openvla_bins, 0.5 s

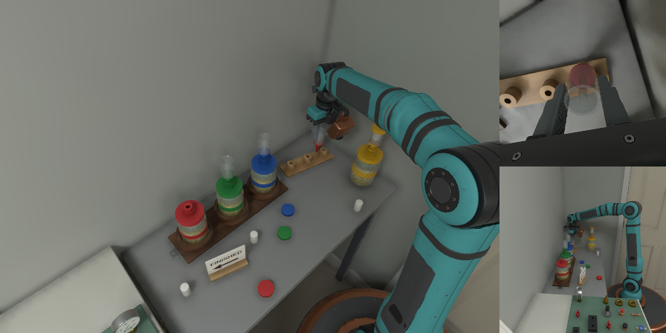R 248 -115 1087, 1 69 73, 88 -35 31, 34. Camera 1595, -2 -68 -73

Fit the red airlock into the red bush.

120 112 95 127 123 123 56
